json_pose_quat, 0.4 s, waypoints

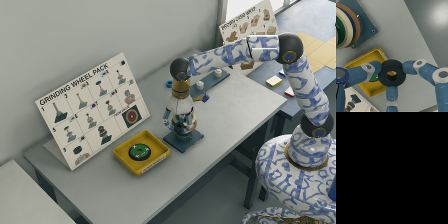R 510 157 1057, 1 0 -100, -6 100 0, 34, tips 0 -25 146, 21 13 146, -22 13 146. Base. Camera 155 1184 2140, 26 -68 -68, -93 -36 0
{"arm": {"position": [0.510, 0.157, 1.057], "rotation": [0.005, -0.030, 1.000, 0.001], "gripper": 0.034, "thumb": [0.000, -0.025, 0.146], "index": [0.021, 0.013, 0.146], "middle": [-0.022, 0.013, 0.146]}, "base": [0.000, 0.000, 0.000]}

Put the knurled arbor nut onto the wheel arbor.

{"arm": {"position": [0.528, 0.063, 1.074], "rotation": [0.002, -0.030, 1.000, 0.000], "gripper": 0.019, "thumb": [0.000, -0.010, 0.140], "index": [0.004, 0.003, 0.138], "middle": [-0.003, 0.001, 0.137]}}
